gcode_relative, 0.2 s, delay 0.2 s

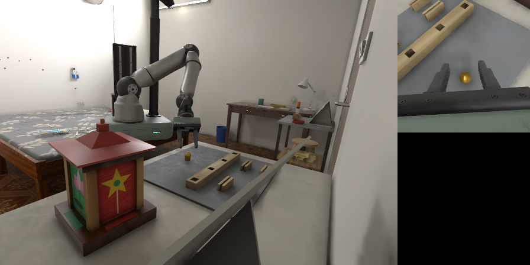R 434 164 72, 73 -18 -66, -24 -97 0, 50. Base. Camera 1138 -149 320, -87 44 -25, 43 90 7

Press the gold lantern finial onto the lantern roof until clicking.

G91 G1 X-0.2 Y0.2 Z-4.2
